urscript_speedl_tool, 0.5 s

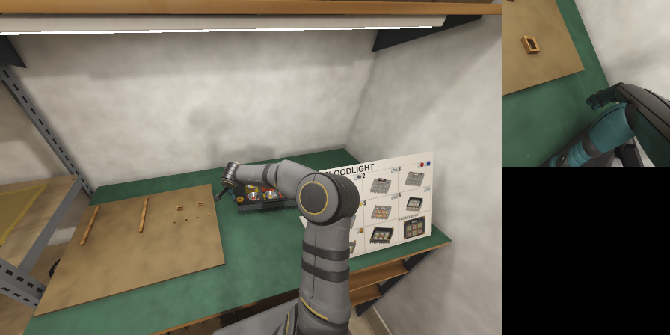R -82 575 560, 20 98 10, -52 2 86, 81, tips 19 -9 103, 17 89 104, 3 90 105. Base. Camera 619, 0 62 79, 100 0 0

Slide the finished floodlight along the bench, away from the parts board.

speedl(in_tool([0.080, -0.045, -0.082, -0.03, 0.02, -0.16]), a=5)
rq_move(1)
set_thumb([0.001, 0.014, 0.006])
set_index([0.000, 0.000, 0.000])
set_middle([0.000, 0.000, 0.000])
set_base([0.000, 0.000, 0.000])
